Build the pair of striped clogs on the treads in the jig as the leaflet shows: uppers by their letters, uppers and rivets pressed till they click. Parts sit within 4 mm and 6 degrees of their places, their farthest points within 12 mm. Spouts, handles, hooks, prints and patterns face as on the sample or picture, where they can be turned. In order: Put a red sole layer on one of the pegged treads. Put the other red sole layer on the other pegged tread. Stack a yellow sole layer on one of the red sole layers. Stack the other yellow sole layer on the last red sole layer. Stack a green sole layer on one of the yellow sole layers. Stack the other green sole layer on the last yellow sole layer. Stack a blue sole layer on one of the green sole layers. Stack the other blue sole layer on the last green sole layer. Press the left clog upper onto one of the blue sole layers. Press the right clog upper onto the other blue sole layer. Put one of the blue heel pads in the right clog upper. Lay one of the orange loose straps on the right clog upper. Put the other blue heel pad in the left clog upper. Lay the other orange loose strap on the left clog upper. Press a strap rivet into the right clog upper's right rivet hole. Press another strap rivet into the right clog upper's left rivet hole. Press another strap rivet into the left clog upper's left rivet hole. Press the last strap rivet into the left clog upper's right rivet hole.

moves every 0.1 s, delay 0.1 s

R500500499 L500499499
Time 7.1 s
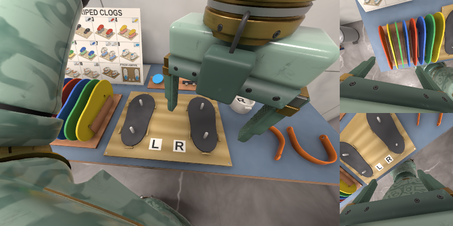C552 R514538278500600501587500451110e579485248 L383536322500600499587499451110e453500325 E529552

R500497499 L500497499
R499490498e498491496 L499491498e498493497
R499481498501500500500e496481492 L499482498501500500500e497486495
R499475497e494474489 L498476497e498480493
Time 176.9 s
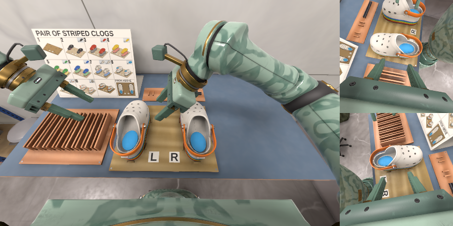C555 R491569304443582501501500600060e587554300 L435569302557582499498500400060e362539246 E500555

hold
hold
hold
hold
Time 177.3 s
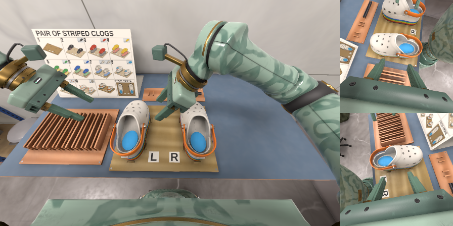C555 R491569304443582501501500600060e587554300 L435569302557582499498500400060e362539246 E500555

hold
R500499499
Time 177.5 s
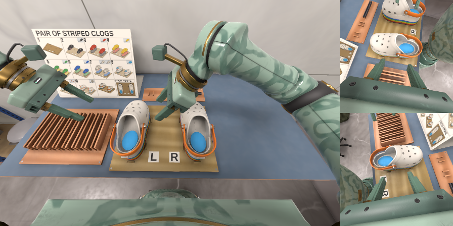C555 R491569304443582501501500600060e587554300 L435569302557582499498500400060e362539246 E500555

done
